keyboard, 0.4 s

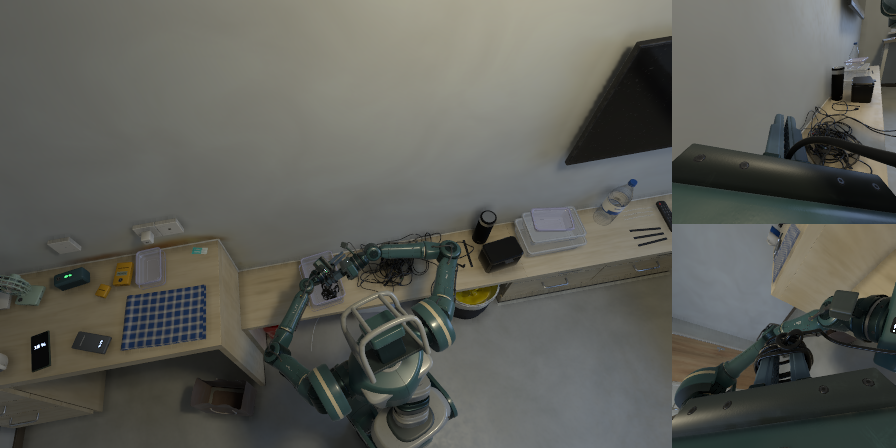R -142 1618 682, -85 25 -47, -15 73 66, 14. L -94 1737 853, 71 5 71, 63 39 -67, 3. Base. Camera 1998, -6 86 50, 100 7 0

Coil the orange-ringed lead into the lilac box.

R> a11 r7 w21 i14 e3 j12 x14 L> d23 f13 s44 k9 e13 l7
